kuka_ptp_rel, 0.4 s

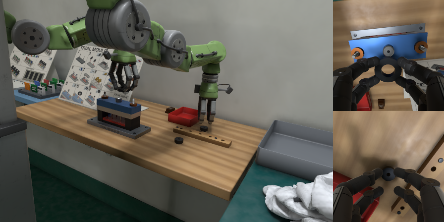R joints 5 12 48 31 144 111 -71, 587 -239 50, 0 0 -100, -87 -50 0, 17, tips 18 -17 147, 18 16 147, -18 17 147, -18 -17 147. L joints -25 -29 84 58 57 -144 -15, 422 37 158, 2 0 -100, 13 99 0, 28, tips 19 22 147, 18 -22 146, -18 -23 146, -18 20 146. Torso joints 760. Base. Camera -312 -575 388, 82 47 -32, 51 -86 7

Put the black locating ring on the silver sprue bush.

R: PTP_REL {A1 -0.01, A2 0.20, A3 -0.19, A4 -0.11, A5 0.05, A6 -0.10, A7 0.06}
R: GRIP(17.4)
L: PTP_REL {A1 -0.86, A2 -4.65, A3 -1.73, A4 4.94, A5 -2.22, A6 2.91, A7 -1.36}
L: GRIP(13.3)
